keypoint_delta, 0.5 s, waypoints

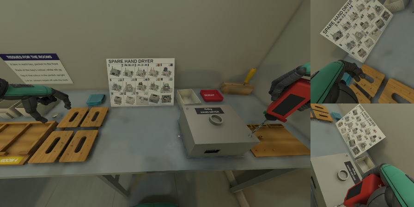R 364 181 213, -4 100 1, -60 -3 80, 36, tips 13 24 124, 18 73 126, 4 75 126, -13 63 121, -27 67 109. L -370 281 267, 0 100 0, -46 0 -89, 64, tips 15 -8 125, 23 -86 126, 6 -87 126, -10 -41 66, -21 -39 60. Base. Camera 481, 0 66 75, 100 0 0

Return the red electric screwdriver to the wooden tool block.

R496490498494499511513501488t509551472i502466487m501480493r501502501l500500500 L498501497498500497502500505t500501500i501499500m500500500r500500500l501500500 B499501500
